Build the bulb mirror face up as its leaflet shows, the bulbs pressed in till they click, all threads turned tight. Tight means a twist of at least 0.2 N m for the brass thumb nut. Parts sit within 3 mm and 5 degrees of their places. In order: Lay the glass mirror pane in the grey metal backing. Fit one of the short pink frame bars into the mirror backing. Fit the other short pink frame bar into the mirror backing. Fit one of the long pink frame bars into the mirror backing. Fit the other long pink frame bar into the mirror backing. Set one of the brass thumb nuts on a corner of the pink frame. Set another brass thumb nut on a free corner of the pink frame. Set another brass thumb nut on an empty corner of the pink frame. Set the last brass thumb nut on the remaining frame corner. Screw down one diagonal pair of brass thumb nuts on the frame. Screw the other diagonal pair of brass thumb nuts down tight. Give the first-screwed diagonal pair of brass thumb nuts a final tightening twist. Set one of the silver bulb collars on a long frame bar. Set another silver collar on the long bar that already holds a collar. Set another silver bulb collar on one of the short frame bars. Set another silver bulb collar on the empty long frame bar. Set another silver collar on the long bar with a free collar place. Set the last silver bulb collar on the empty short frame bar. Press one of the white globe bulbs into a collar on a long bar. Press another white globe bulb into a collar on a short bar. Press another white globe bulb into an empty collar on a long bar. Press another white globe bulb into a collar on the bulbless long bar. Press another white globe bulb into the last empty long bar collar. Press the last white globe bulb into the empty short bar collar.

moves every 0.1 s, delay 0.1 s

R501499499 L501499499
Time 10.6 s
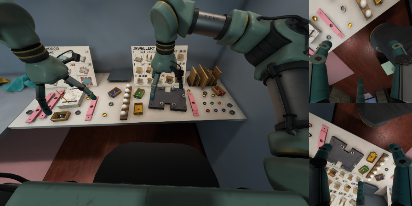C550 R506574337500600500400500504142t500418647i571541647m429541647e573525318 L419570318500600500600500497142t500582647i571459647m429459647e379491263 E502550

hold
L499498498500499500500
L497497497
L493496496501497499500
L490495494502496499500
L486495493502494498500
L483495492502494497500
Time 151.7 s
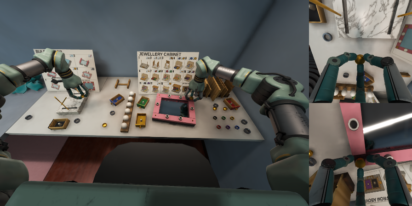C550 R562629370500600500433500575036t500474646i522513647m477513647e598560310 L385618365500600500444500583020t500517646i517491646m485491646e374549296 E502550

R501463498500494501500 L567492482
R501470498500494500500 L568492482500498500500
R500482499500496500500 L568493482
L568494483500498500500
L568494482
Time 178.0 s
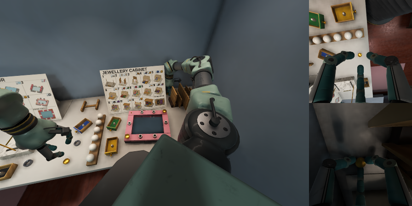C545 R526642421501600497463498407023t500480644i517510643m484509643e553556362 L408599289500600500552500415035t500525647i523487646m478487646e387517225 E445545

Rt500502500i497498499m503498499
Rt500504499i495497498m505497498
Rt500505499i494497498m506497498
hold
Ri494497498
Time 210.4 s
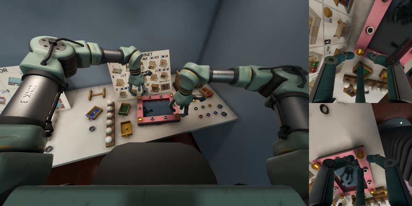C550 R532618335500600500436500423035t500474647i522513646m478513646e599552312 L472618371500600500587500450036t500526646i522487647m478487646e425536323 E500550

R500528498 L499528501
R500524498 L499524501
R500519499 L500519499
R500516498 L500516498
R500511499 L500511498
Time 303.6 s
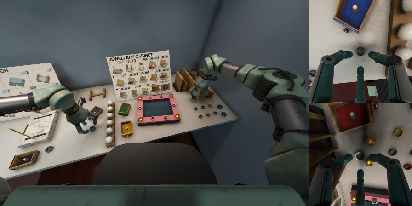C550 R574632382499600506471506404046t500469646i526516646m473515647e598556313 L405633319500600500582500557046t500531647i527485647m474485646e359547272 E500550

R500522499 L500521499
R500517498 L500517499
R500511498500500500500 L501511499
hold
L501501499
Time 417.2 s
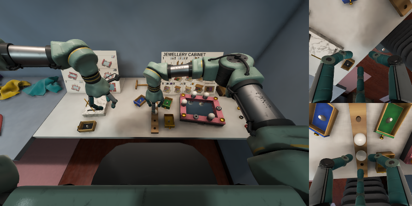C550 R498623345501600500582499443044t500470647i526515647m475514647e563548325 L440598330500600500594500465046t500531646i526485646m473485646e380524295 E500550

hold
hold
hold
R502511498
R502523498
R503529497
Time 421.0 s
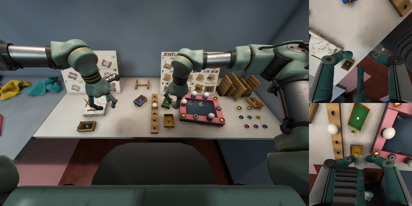C550 R528607339499600500591501458030t500477647i521511647m481511647e593536314 L440598330500600500594500465046t500531646i526485646m473485646e380524295 E500550

R569493487500490499500
R567502488500490500500
R561510488500490500500
R543519492
R524522495m504497499
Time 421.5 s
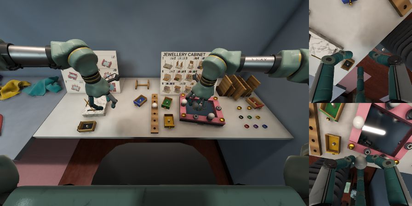C550 R555607335500600500596500471030t500477647i521511647m481511647e614535299 L440598330500600500594500465046t500531646i526485646m473485646e380524296 E500550

R508517498500498499500
hold
hold
R499500499500500500500
hold
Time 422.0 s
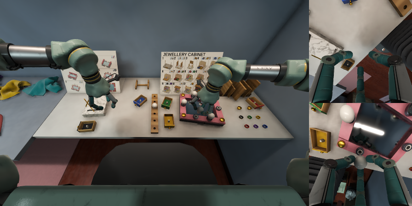C550 R561613334500600500597500475030t500477647i520511647m481511647e618538296 L440598330500600500594500465046t500531646i526485646m473485646e380524296 E500550

R500499499
R500505499
R499517499
R499525499
R499526498
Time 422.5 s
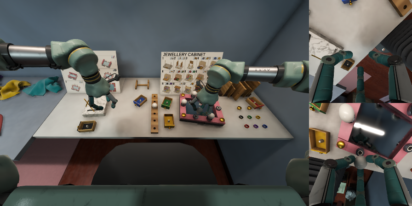C550 R560617334500600500597500475030t500477647i520511647m481511647e618541297 L440598331500600500594500465046t500531646i526485646m473485646e380524296 E500550

R499518499
R500510498
hold
hold
hold
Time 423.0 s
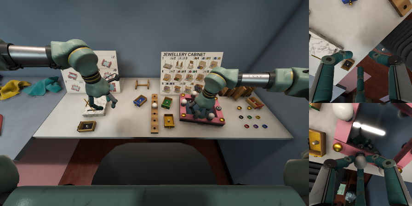C550 R560622334500600500597500474030t500477647i520511647m481511647e617544297 L440598330500600500594500465046t500531646i526485646m473485646e380524296 E500550

hold
hold
hold
R498499499
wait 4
R500503499t500507498i491494496m509494496
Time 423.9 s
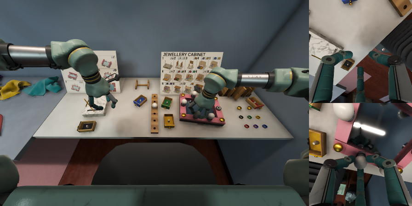C550 R560622334500600500597500474030t500477647i520511647m481511647e617544297 L440598331500600500594500465046t500531646i526485646m473485646e380524296 E500550

R500508499t500512495i485491492m515490492
R500513499t500516493i481489489m519488489
R500514499
R500511499t500516493i481488489m520488489
R500509499t500518492i479486488m522487488
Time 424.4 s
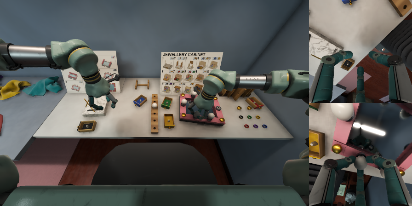C550 R560625334500600500597500474028t500478646i519512645m482510646e617545298 L440598331500600500594500465046t500531646i526485646m473485646e380524296 E500550

R500501499t500519491i476485486m525486485
R500494499t500520490i475485485m526485484
R500493499
hold
hold
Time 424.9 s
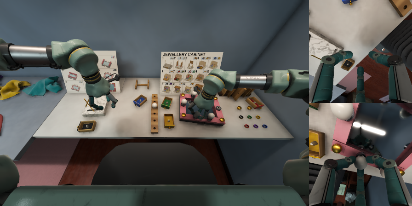C550 R560624333500600499597500475027t500479646i519512645m482510646e617545297 L440598331500600500594500465046t500531646i526485646m473485646e380524296 E500550

hold
Rt500510496i487492494m514492493
Rt500499500i499500500m500500501
Rt500499500i501501500m499501500
Rt500497499i502501499m498501499
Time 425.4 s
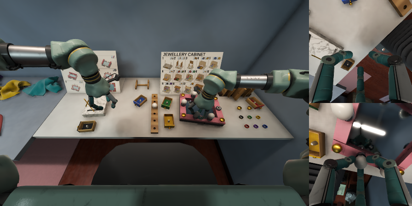C550 R560624334500600500597500474030t500477646i520513646m481511647e617545297 L440597330500600500594500465046t500531646i526485646m473485646e379524295 E500550

Rt500496500i503501500m498501499
Rt500494500i505502500m494504499
Rt500495501m494503500
Rt500496501i504501501
Rm497501501
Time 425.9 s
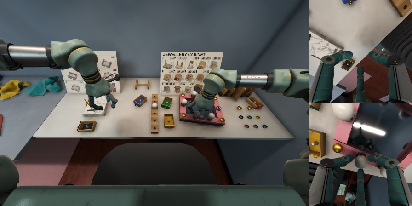C550 R560624334500600500597500474042t500471646i525515646m475514646e617545297 L440598331500600500594500465046t500531646i526485646m473485646e380524296 E500550

hold
Rt500499500
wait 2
R500484499
R497471500
R481465506500496500500
R462469513500491500500i499499500m502499500e468479526
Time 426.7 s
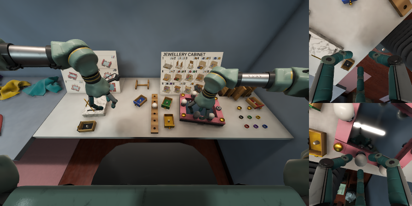C550 R559619334500600500597500474046t500469647i527515647m473515647e617541297 L440598330500600500594500465046t500531646i526485646m473485646e380524296 E500550

R445480520500486500500t500501500i499500500m501500500
R437488523500485500500
R433495524500484500500
R432497524500484500500
R432498524501484500500
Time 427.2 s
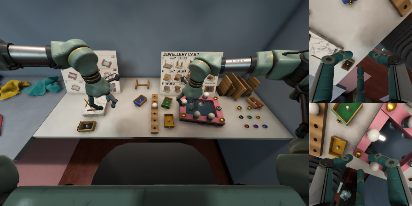C550 R541612341500600500600500490044t500470646i526515647m474515647e601537309 L440597331500600500594500465046t500531646i526485646m473485646e380524296 E500550

R433499524501485501500
R433501524501485501500
R434503524500485501500
R436511524501484500500
R442518521501485500500
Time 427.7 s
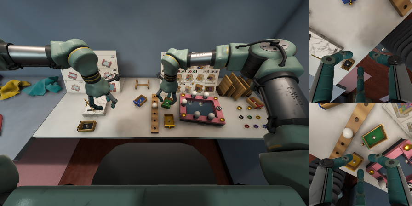C550 R514613352500600500599500512044t500470646i526515647m474515647e575537321 L440597330500600500594500465046t500531646i526485646m473485646e380524295 E500550

R460524514501489500500
R479525507
R494518502
hold
hold
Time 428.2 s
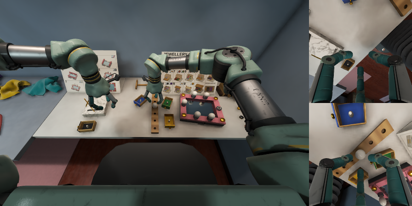C550 R498621358501600500597499526044t500470646i526515647m474515647e558544325 L440597330500600500594500465046t500531646i526485646m473485646e380524295 E500550

hold
hold
R501512497
R502525497
R503532497
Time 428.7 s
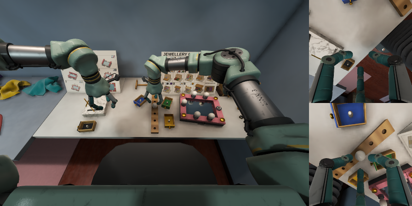C550 R498624358500600500597500526044t500470646i526515647m474515647e558546325 L440597330500600500594500465046t500531646i526485646m473485646e380524295 E500550

R502527498500500501500
R501517498
hold
R501502499
hold
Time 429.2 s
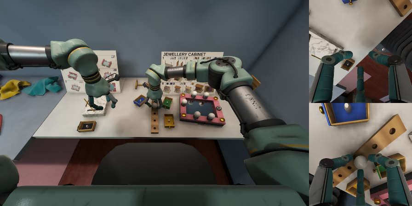C550 R498633357500600500597500526044t500470646i526515647m474515647e558551325 L440597330500600500594500465046t500531646i526485646m473485646e380524295 E500550

Rt500504500i496498500m504498500
Rt500505500i495497500m505497500
Rt500505500
Rt500505500i495497500m505497500
Rt500505500i495497500m505497500
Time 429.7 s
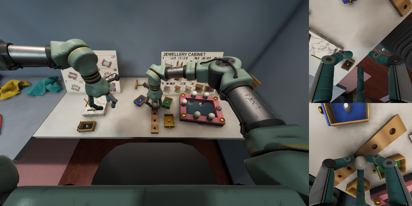C550 R498633357500600500597500526033t500476647i521512647m479512647e558552325 L440597330500600500594500465046t500531646i526485646m473485646e380524295 E500550

Rt500502500i499499500m501499500
Rt500503499i495497498m505497498
Ri495497497m505497497
hold
hold
hold
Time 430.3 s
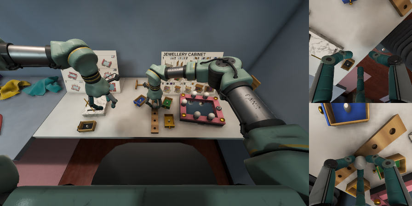C550 R498633357500600500597500526030t500477647i520511647m480511647e558552325 L440597330500600500594500465046t500531646i526485646m473485646e380524295 E500550

hold
hold
hold
R502498498
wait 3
R501492499
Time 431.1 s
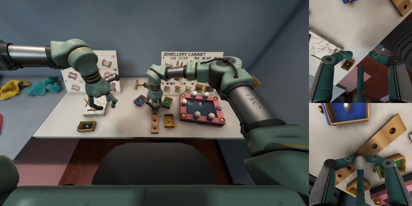C550 R498633357500600500597500526030t500477647i520511647m480511647e558551325 L440597330500600500594500465046t500531646i526485646m473485646e380524295 E500550

R501483499
R501466499
R502452499
R508441498
R518439497
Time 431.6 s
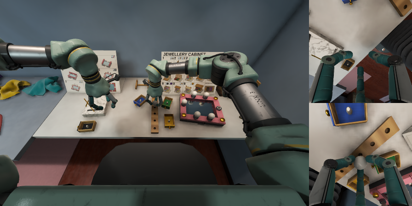C550 R499625357500600500597500526030t500477647i520511646m480511647e559546325 L440597330500600500594500465046t500531646i526485646m473485646e380524295 E500550

R535448496
R551461495500501500500
R563476494
R569486494500502500500
R571493494499502500500
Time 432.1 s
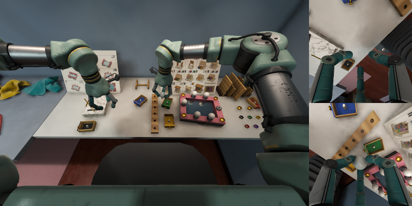C550 R512606356500600501597500525030t500477647i520511646m480511647e573533321 L440597330500600500594500465046t500531646i526485646m473485646e380524295 E500550

R571496494
R571498494499502499500t500504498i496499499m504499499
R571498493
R571497494500502500500
R571497494
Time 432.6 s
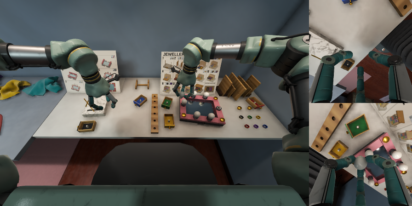C550 R540604354500600500597500523031t500477646i520512647m480512647e595531312 L440597330500600500594500465046t500531646i526485646m473485646e380524295 E500550

R571497494500502500500
R571498494
R570498494
R570498494500502499500
R570499494
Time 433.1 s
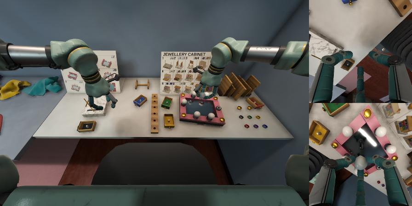C550 R568604352499600500598501521031t500478646i520512647m480512647e613531299 L440597330500600500594500465046t500531646i526485646m473485646e380524295 E500550

R570502493
R567509494500502500500
R560517494
R542523496
R523525497
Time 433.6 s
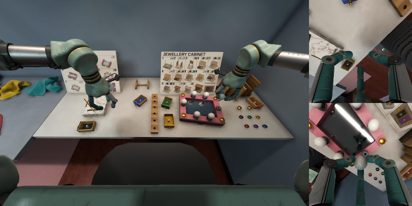C550 R596606350499600500598501518031t500478646i520512647m480512647e624534286 L440597331500600500594500465046t500531646i526485646m473485646e379524296 E500550

R508518499
hold
hold
hold
hold
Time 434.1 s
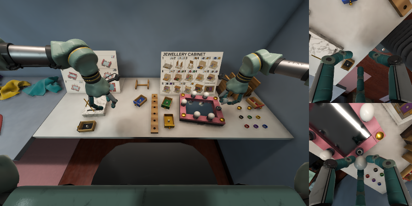C550 R602613350499600500598501518031t500478646i520512647m480512647e626538285 L440597330500600500594500465046t500531646i526485646m473485646e380524296 E500550

hold
hold
R498498499
R497498499
hold
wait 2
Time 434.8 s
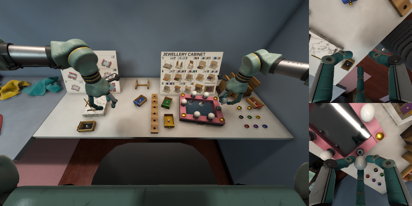C550 R601613350500600500598500518031t500478646i520512647m480512647e626538285 L440597331500600500594500465046t500531646i526485646m473485646e379524296 E500550

hold
R499511498
R498522498500500499500
R498527497
R499523498
R500514498
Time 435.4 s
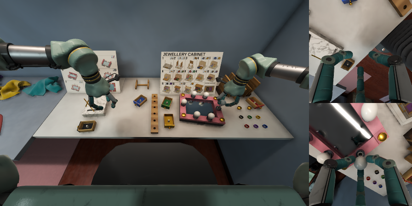C550 R601619350500600500598500518031t500478646i520512647m480512647e626541286 L440597331500600500594500465046t500531646i526485646m473485646e379524296 E500550

hold
hold
hold
hold
R499504499t500507497i489493495m511494495
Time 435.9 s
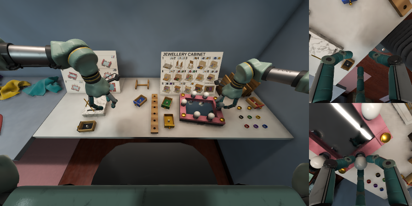C550 R601622349500600500598500518031t500478646i520512647m480512647e626542286 L440597330500600500594500465046t500531646i526485646m473485646e379524296 E500550

R499509499t500514493i480488489m520489489
R499513499t500520490i473484483m527485483
R499513499m526485484
R500510499i474486484
R500508499
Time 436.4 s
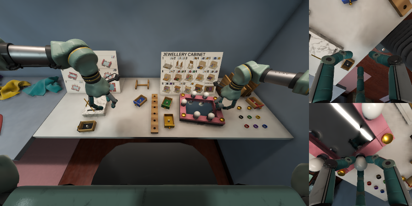C550 R601625350500600500598500518027t500479645i519511645m481511645e626544287 L440597331500600500594500465046t500531646i526485646m473485646e380524296 E500550

R500501499
R500494499
R500493499
hold
hold
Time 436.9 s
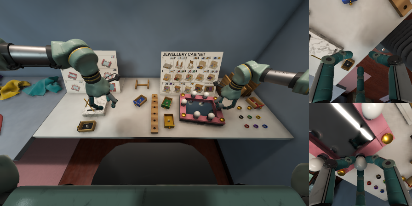C550 R601625349500600499598500518027t500479645i519511646m481511646e625543287 L440597331500600500594500465046t500531646i526485646m473485646e379524295 E500550

hold
hold
hold
Rt500510496i486493494m514492494
Rt500501500i499500500m501500500
Rt500499500i501501500m499501500
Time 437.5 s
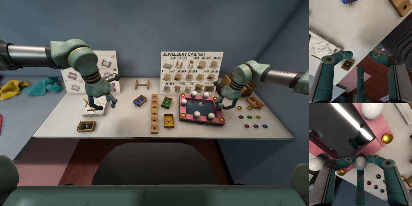C550 R601624349500600500598500518029t500478646i519511646m480511646e625543286 L440597330500600500594500465046t500531646i526485646m473485646e379524295 E500550

Rt500498499i502501499m498501499
Rt500497499i503501499m498501499
Rt500494500i505503500m495503500
Rt500494501
Ri504502500
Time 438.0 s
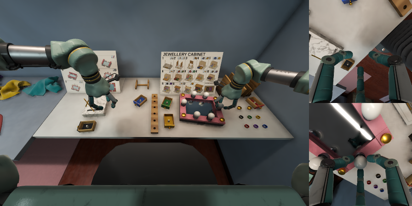C550 R601624350500600500598500518041t500472646i524514646m475514646e626543287 L440597331500600500594500465046t500531646i526485646m473485646e379524296 E500550

Rt500497501i502501500
hold
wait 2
R500485499
R500470497
R499453491
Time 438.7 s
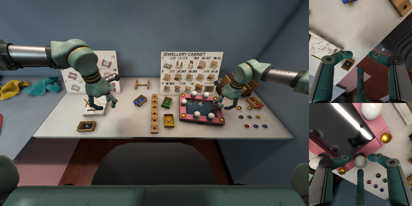C550 R601622350500600500598500518045t500469646i526515646m474515646e626543287 L440597330500600500594500465046t500531646i526485646m473485646e379524296 E500550

R499443482t500496500i504503500m496503500
R499439473t500487500i512507500m488507500
R500441468t500480500i518511500m482510500
R499458474t500483500i516509500m484509500
R499476485
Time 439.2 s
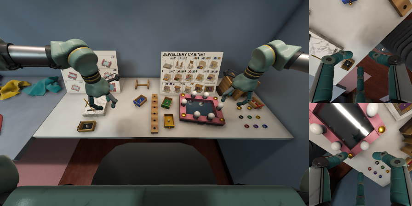C550 R601599341500600501598500518081t500451647i542524646m458524647e630533276 L440597331500600500594500465046t500531646i526485646m473485646e379524296 E500550

R499491494
hold
hold
hold
hold
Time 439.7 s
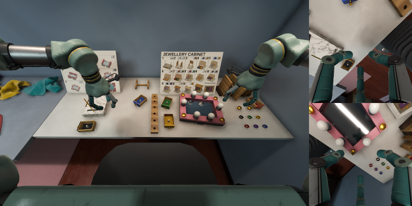C550 R601597339500600500598500518090t500447647i546526646m454526647e631532275 L440597331500600500594500465046t500531646i526485646m473485646e380524296 E500550

hold
hold
hold
hold
hold
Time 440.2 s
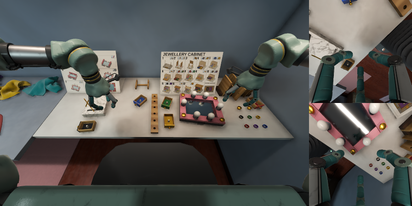C550 R601597339500600500598500518090t500447647i546526646m454526647e631532276 L440597331500600500594500465046t500531646i526485646m473485646e379524296 E500550

hold
hold
hold
hold
hold
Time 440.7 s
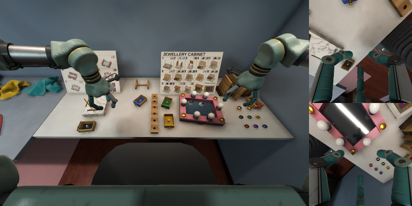C550 R601597339500600500598500518090t500447647i546526646m454526647e631532276 L440597331500600500594500465046t500531646i526485646m473485646e379524296 E500550

done
